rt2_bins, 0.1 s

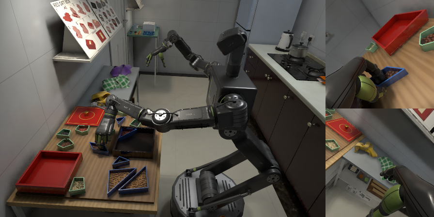R 422 -414 241, 0 0 -100, 100 0 0, 96, tips 15 -12 123, 21 106 124, 4 106 125, -13 107 122, -28 104 102. L 649 193 43, 4 17 -98, -19 -96 -18, 14, tips 15 -32 124, 23 -61 126, 6 -61 125, -10 -40 66, -21 -40 59. Base. Camera 344 1011 798, 1 -84 -54, -100 -4 4

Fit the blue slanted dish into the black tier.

0 128 128 128 128 128 128 0 128 128 128 128 128 128 128 128 128 128 128 128 128 128 128 128 128 128 128 128 128 247 128 128 128 128 128 128 128 128 128 128 128 128 128 128 128 128 128 128
